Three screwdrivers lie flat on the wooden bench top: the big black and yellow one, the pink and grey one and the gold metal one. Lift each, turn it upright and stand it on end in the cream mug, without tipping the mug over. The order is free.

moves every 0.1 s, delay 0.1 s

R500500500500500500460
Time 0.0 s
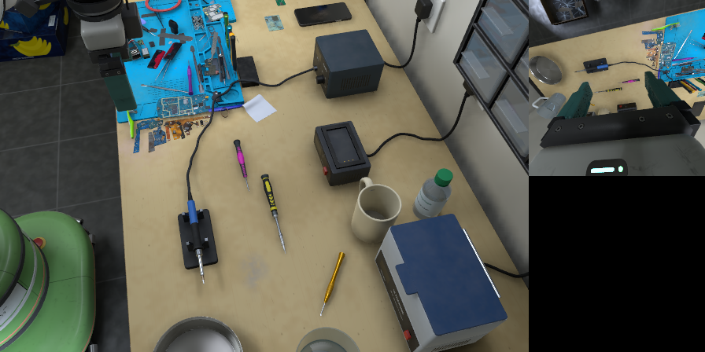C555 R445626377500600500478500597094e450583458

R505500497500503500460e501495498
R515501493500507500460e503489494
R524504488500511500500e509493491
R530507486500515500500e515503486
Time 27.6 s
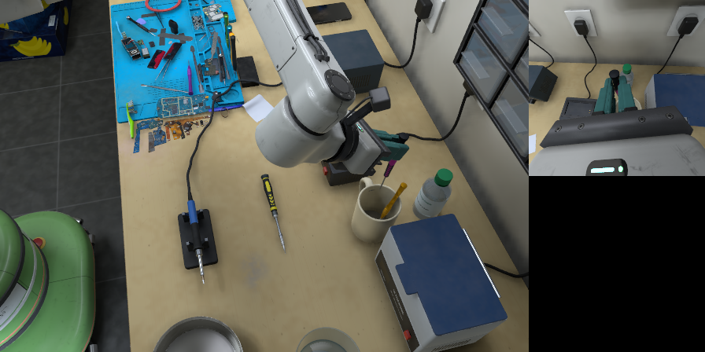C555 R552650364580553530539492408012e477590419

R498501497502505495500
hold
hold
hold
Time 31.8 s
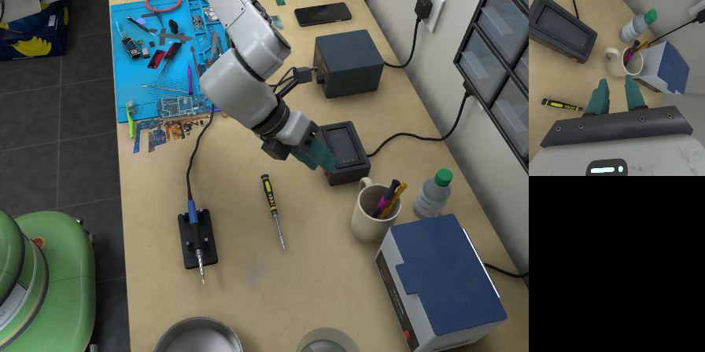C555 R523666368565575488560440447031e455614451

R487504504485494510500
R487505504486494510500
R487506505487493511500
R488507505487493511500
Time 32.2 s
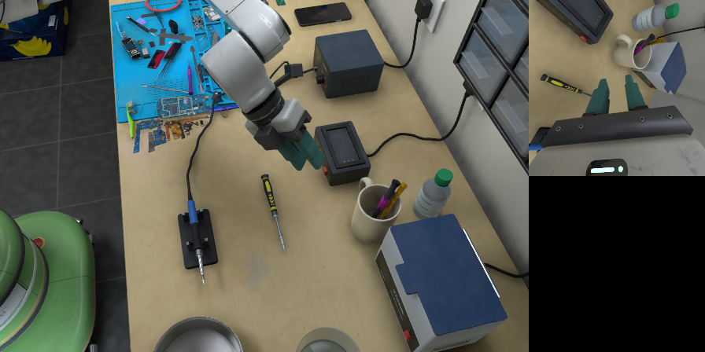C555 R518668369555580477573440466031e447620456

R488508504487493511500
R487509504487493512500e484513506
R487509505488493513500
R488511505489493513500
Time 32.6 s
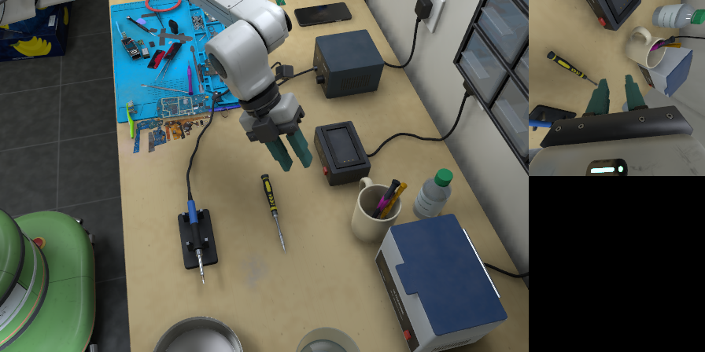C555 R512671371544583466585449486031e440626459

R488512504489493513500
R487514504489493514500
R487515504490493514500
R488517504491493514500
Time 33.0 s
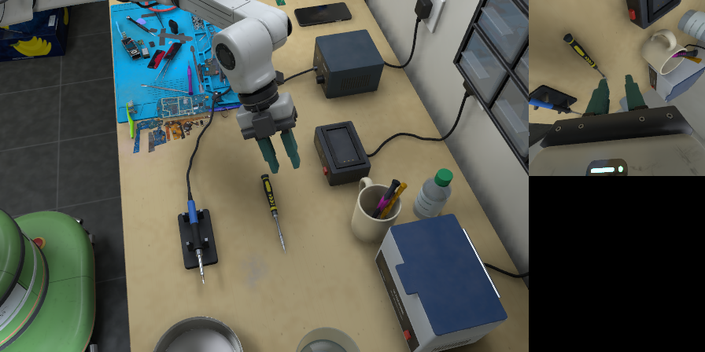C555 R507676373532584456594466503031e433633460

R489519503491493514500
R490521503492493514500
R491522502493494513500
R492520502495496510500
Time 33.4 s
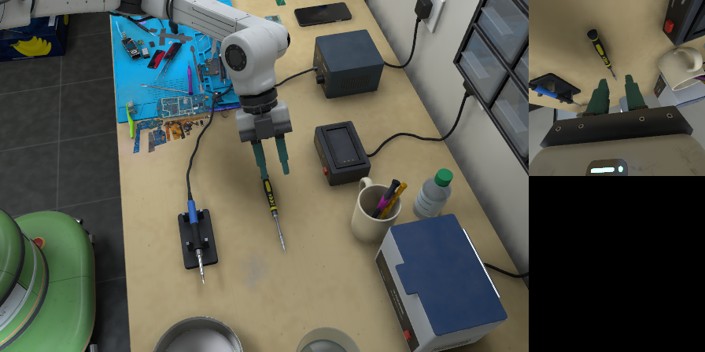C555 R502684375520583448598487516031e428641459

R494517502497497508500e496507497
R497510501498498505500
hold
hold
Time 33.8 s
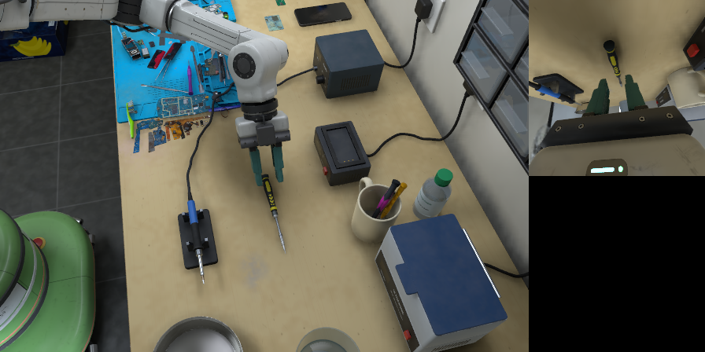C555 R500692376512582444598500521031e426644457

hold
R500508500
R500516500
R500519500
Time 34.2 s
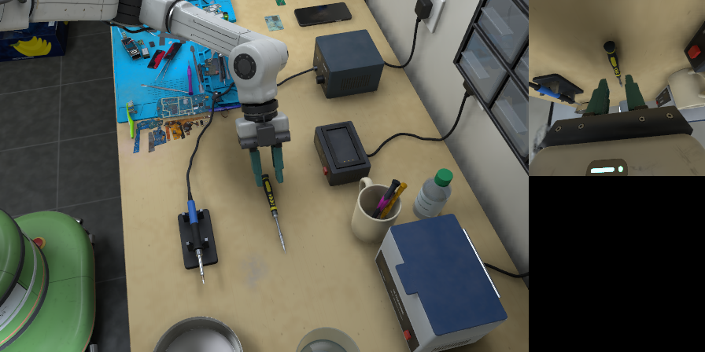C555 R500693376512582444598500521031e426645457

R500516500
R500515500
R499513500
R499508500
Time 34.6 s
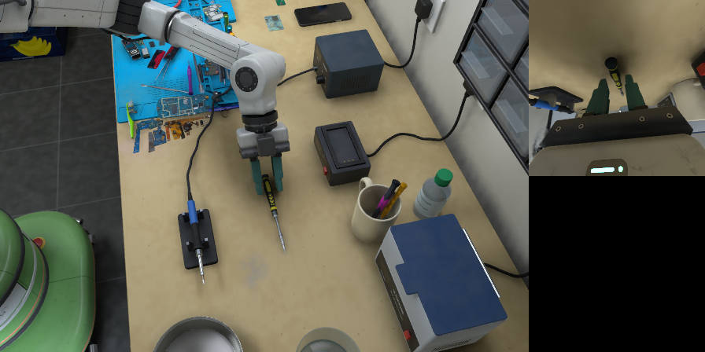C555 R500700375512582444598500521031e424649454

hold
hold
hold
R500499500500499500469
hold
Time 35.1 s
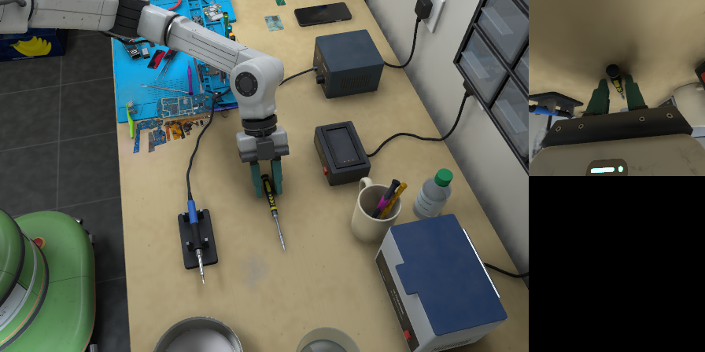C555 R500702375512582444598500522031e424650454

hold
hold
hold
hold
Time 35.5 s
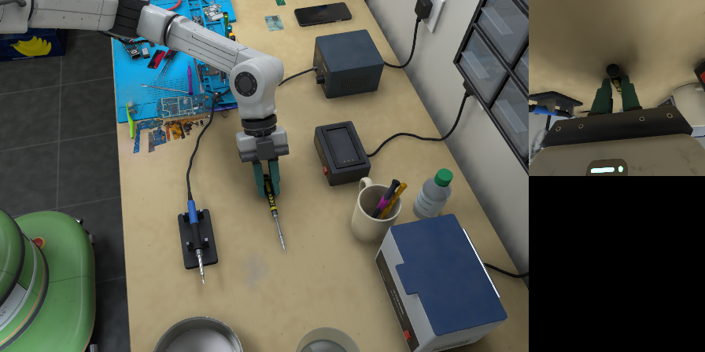C555 R500702376513582444597500522016e424650454

hold
hold
R501495500
R502487500501501500500e507490505
R505477501504503500500
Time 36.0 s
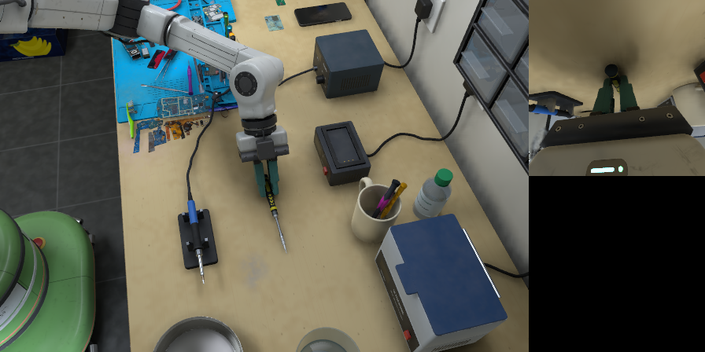C555 R500702376513582444597500522015e424650454

R510469503507505501500
R516464504511507501500
R522461504514509501500
R525460503515510501500e548451491
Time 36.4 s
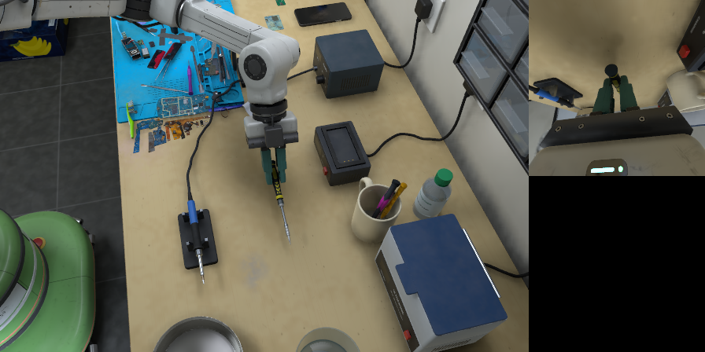C555 R504690377508587452599499516015e434639456

R527462502515510500500e546450486
R528465501515510499500
R527469501515510499500
R527471500515510498500
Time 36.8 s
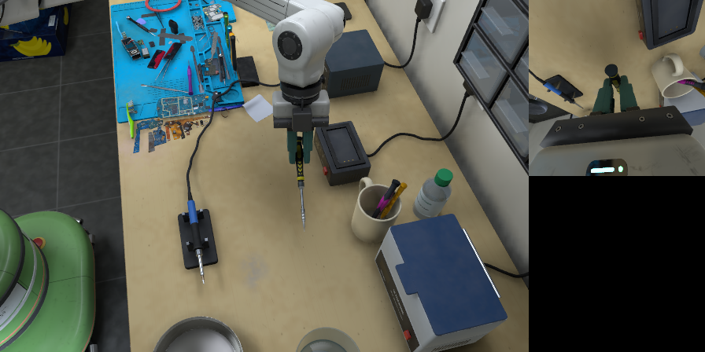C555 R515674378502596472600498500015e454618451

R526472499515510498500
R526473497516510497500
R525475496515510496500
R524477495515510495500
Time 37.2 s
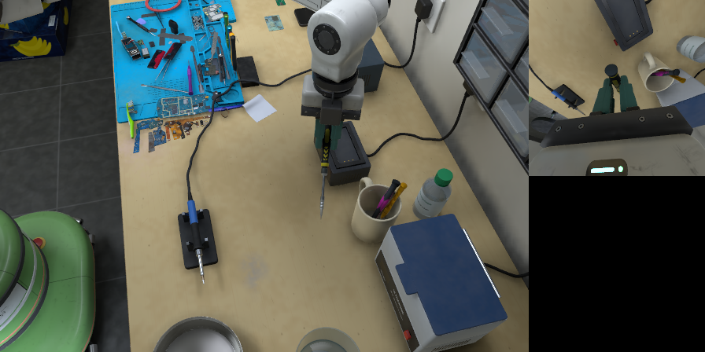C555 R527662377502600493599497485015e467603439

R523479495515510495500
R521481494515510495500e514473471
R520482494514510494500e512474472
R519483493514510493500
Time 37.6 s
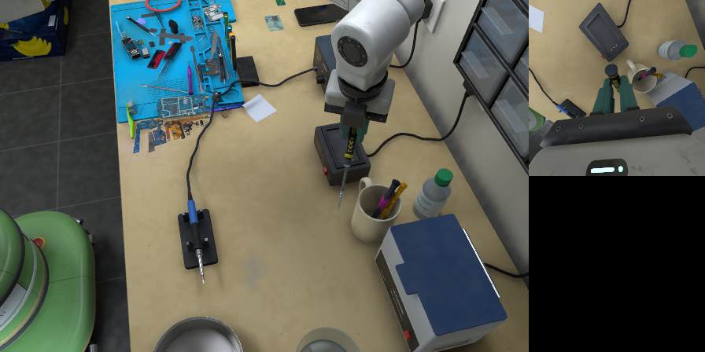C555 R537653375509599514595496469015e474592426

R517484493514510492500
R515485492513510492500
R513488492513510492500
R512490491513510492500
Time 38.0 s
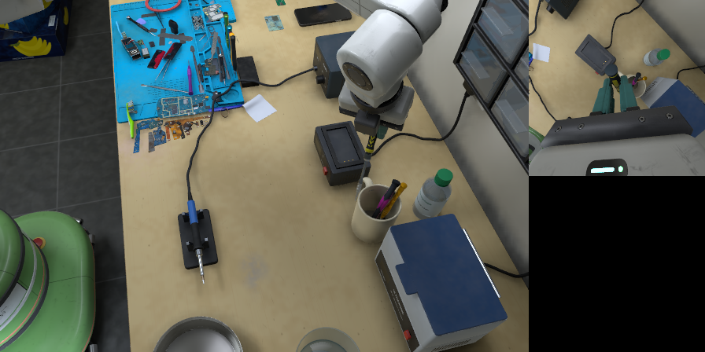C555 R544646372523592532589494454015e478584416

R509491491512510491500
R507493491512510490500
R505495491512510490500
R503496492511509490500
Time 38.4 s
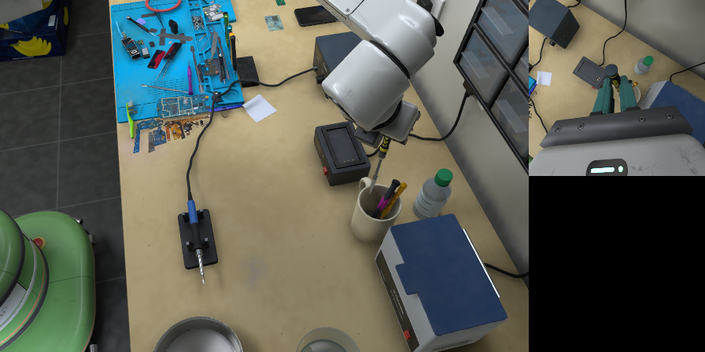C555 R548643369540581543580492441015e479579410

R500498493509509490500
R498500493507508491500
R496501494506506493500
R496501496504504496500
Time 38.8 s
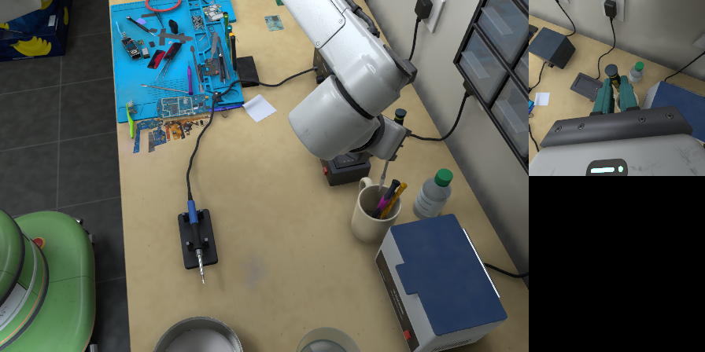C555 R549642365557568547570491429015e479577407

hold
hold
hold
R500512500e502504497
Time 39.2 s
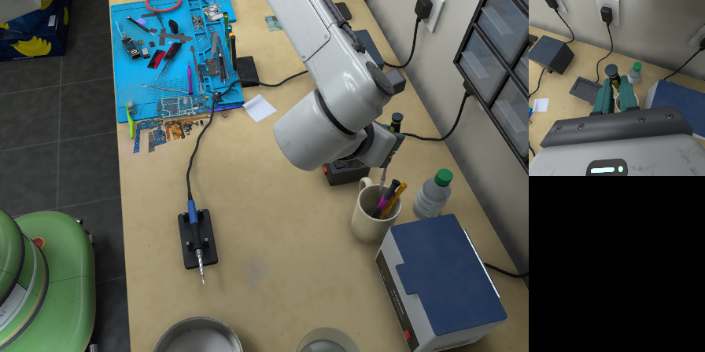C555 R548643364561564547567491427015e479576407

R500526500e504511494
R499538499
R499542500
R500538500
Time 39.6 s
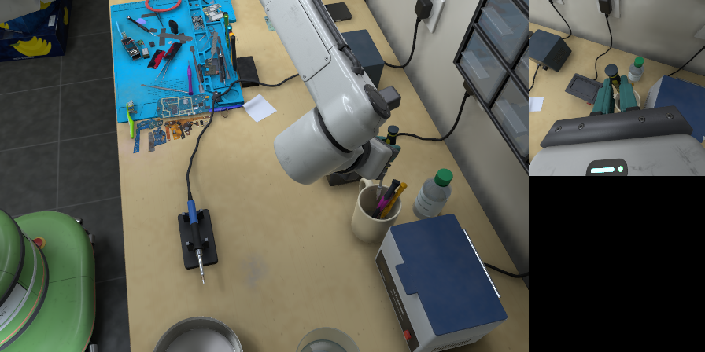C555 R548652364560564548567491427015e480581405

R500529500
R499522499
R499518500
R500510500
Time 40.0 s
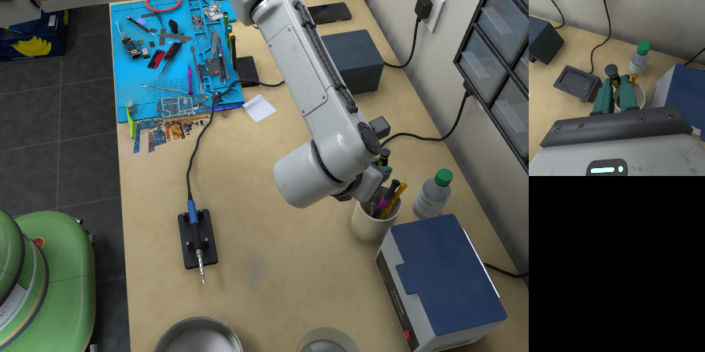C555 R548666364560564548567491427015e481590403

R500503500
hold
hold
R500499500500500500536
hold
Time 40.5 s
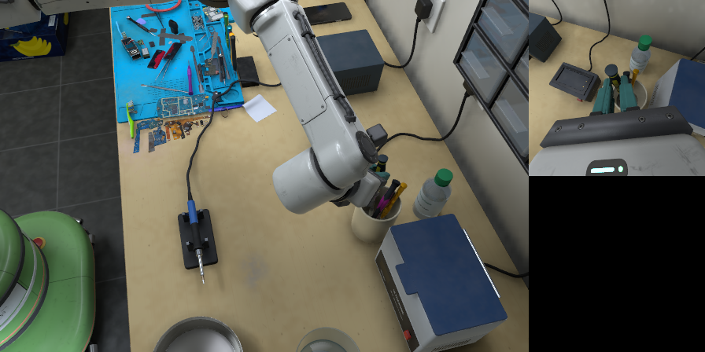C555 R548669364560564547567491427015e482592403

hold
hold
hold
R499500500
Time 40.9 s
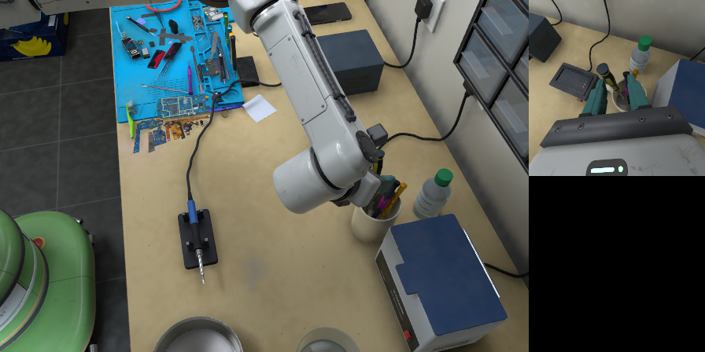C555 R548669364561564547567491427042e482592403

hold
hold
R498496499
R496489497
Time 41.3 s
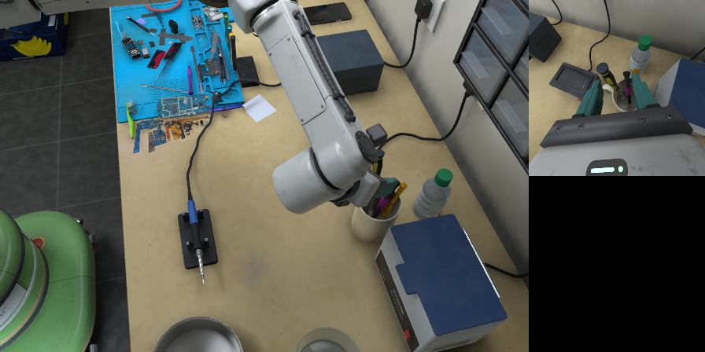C555 R548669364560564547567491427051e482592403

R494480495e500486499
R492473493e499480499
R491463493e498475500
R492454494
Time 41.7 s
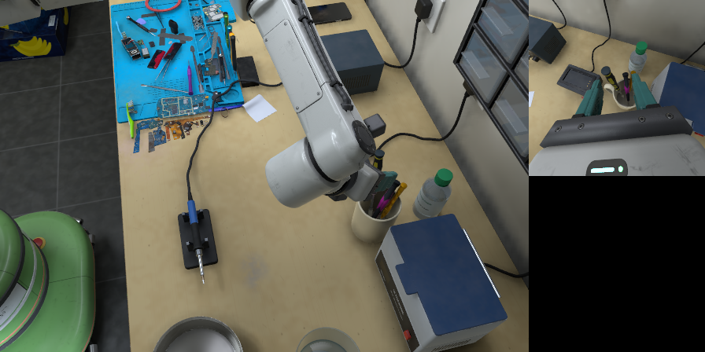C555 R545659362561564547567491427051e481587403

R494450496
R495454496
R496461497
R497468498e495479499
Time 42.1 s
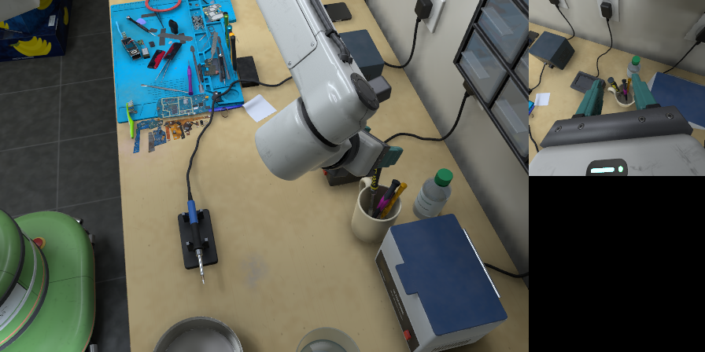C555 R542640360561564547567491426051e479575405

R498478498
hold
R500498500
hold
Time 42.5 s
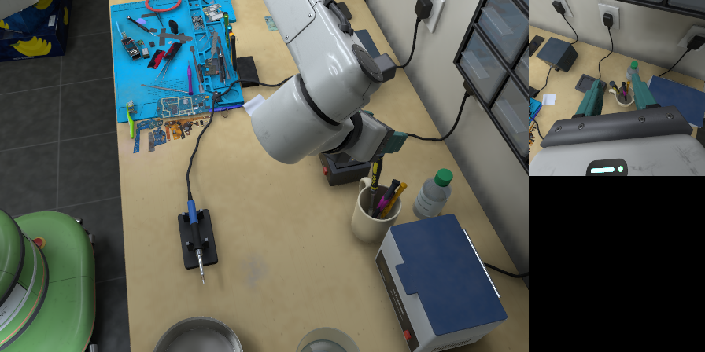C555 R542632359560564547567491427051e478569405

hold
hold
hold
hold
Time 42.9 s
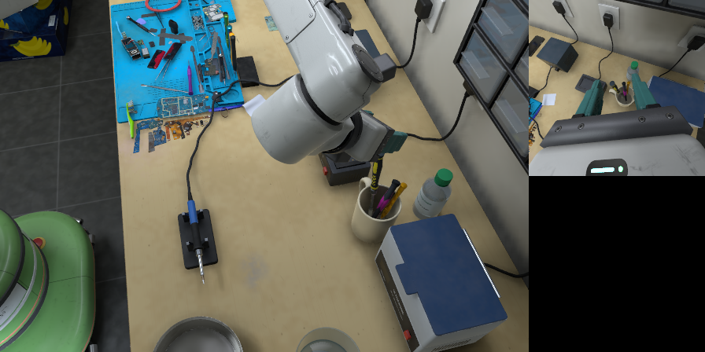C555 R542632359561564547567491427051e478569405

hold
hold
hold
hold
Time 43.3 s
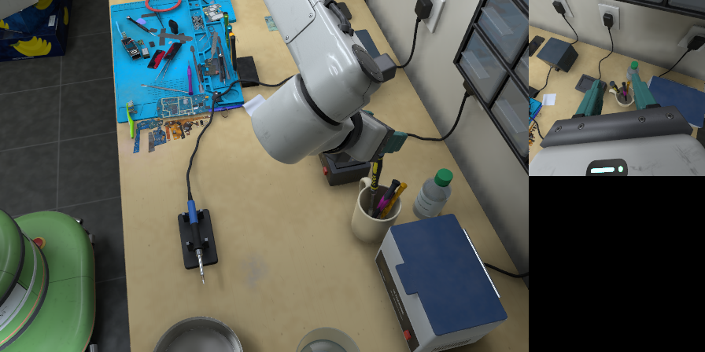C555 R542632359561564547567491427051e478569405

done
